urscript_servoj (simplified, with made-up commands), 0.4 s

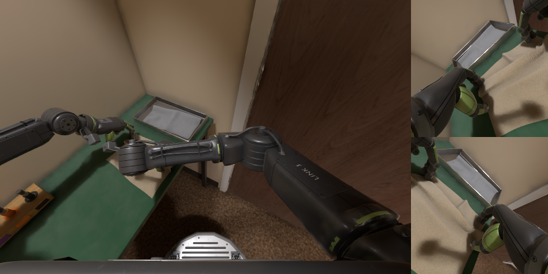R joints 66 -13 -93 86 33 -109 114, 393 143 29, 0 0 -100, 94 -34 0, 49, tips 15 15 124, 24 78 126, 7 78 125, -10 40 66, -21 39 60. L joints 64 72 -81 100 86 -39 -11, 485 321 30, 0 -1 -100, -81 58 -1, 48, tips 15 -15 124, 24 -78 125, 7 -78 125, -10 -41 66, -21 -39 60. Torso joints 392. Base. Head 0 52. Camera 98 3 553, 62 0 -79, 0 -100 0
right: servoj([1.1569, -0.2253, -1.6167, 1.5090, 0.5799, -1.8943, 1.9854])
right: rq_move(126)
right: set_thumb([0.015, 0.015, 0.124])
right: set_index([0.024, 0.078, 0.126])
right: set_middle([0.007, 0.078, 0.125])
right: set_ring([-0.010, 0.040, 0.066])
right: set_little([-0.021, 0.039, 0.060])
left: servoj([1.1134, 1.2482, -1.4067, 1.7390, 1.5076, -0.6822, -0.1916])
left: rq_move(127)
left: set_thumb([0.015, -0.015, 0.124])
left: set_index([0.024, -0.078, 0.125])
left: set_middle([0.007, -0.078, 0.125])
left: set_ring([-0.010, -0.041, 0.066])
left: set_little([-0.021, -0.039, 0.060])
set_torso([0.392])
set_base([0.000, 0.000, 0.0000])
set_head([0.0007, 0.9061])

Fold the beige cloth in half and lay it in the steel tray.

right: servoj([1.1724, -0.2598, -1.6199, 1.5254, 0.6087, -1.9317, 2.0200])
right: set_index([0.024, 0.079, 0.126])
right: set_middle([0.007, 0.078, 0.126])
right: set_ring([-0.010, 0.041, 0.066])
right: set_little([-0.020, 0.039, 0.059])
left: servoj([1.1135, 1.3092, -1.3961, 1.7966, 1.5245, -0.6909, -0.1971])
left: rq_move(128)
left: set_index([0.023, -0.078, 0.125])
left: set_little([-0.021, -0.039, 0.059])
set_base([0.000, 0.000, -0.0004])
set_head([-0.0014, 0.9048])
